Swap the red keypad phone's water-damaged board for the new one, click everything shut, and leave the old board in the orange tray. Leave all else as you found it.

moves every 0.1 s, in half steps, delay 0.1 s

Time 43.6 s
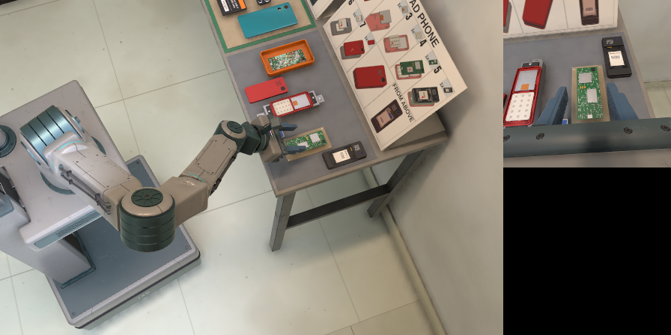C569 R536831396577558528534500406053e456746317

R531546512
R518536507e523534510
R508524503
hold
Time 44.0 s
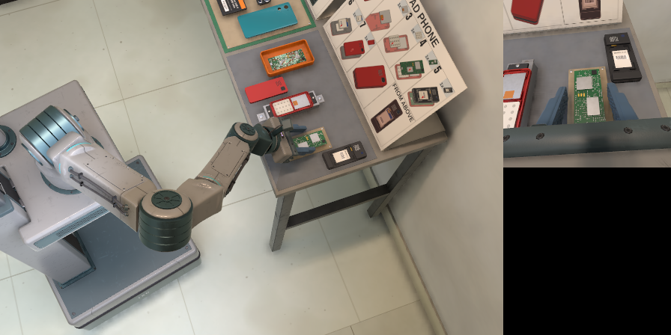C569 R542839398577558528534500406053e462754319

hold
hold
R498500500500500500484
hold
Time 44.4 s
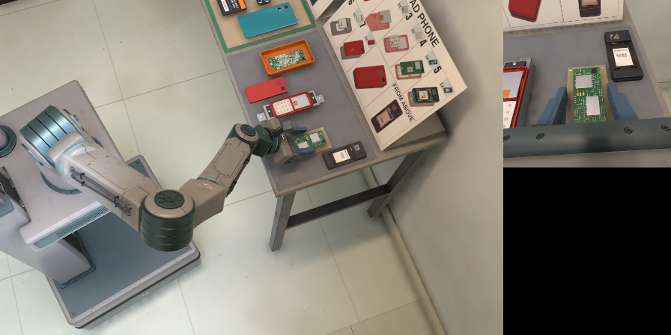C569 R543840398577558528534500406053e463755319

hold
R500500500
R500500500500500500494
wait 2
R500484500
R500466502
R497452508
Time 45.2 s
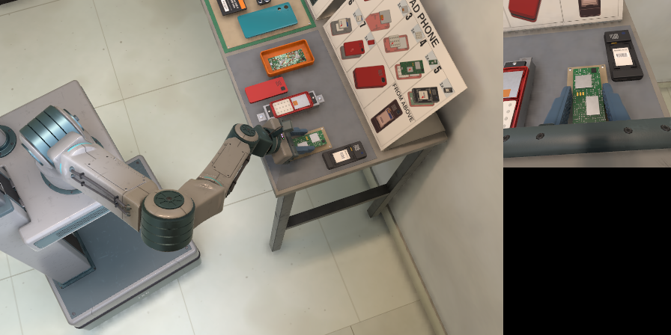C569 R543840398577558528534500406041e462754319

R493452520
R485466541
R478482565e523482548
R471496584498500500500
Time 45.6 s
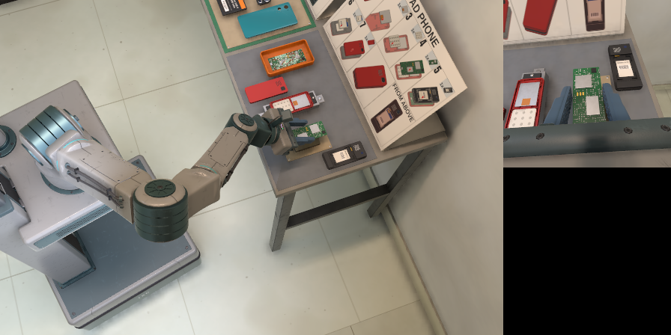C569 R541831402577558528534500406041e461746323

R468500592
R473502582
R478506565
R485518541e524518532
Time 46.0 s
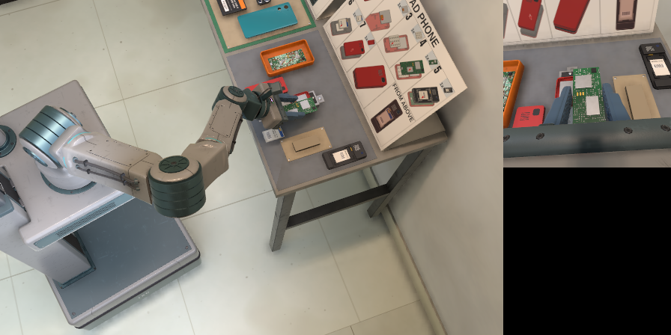C569 R535830420577558527534500406041e468746334

R493528520e519524517
R498522506e512518507
hold
hold
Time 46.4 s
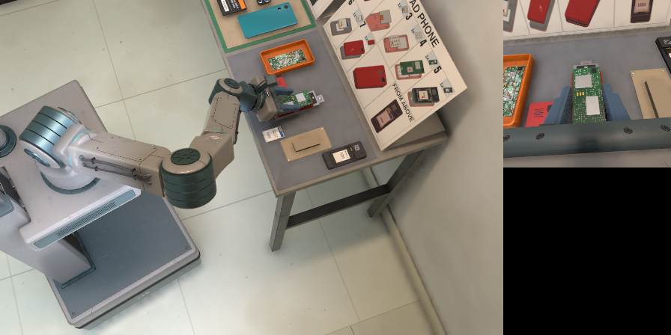C569 R533835426577558527534500406041e472750339

hold
R502506500
R500514500
R500516500
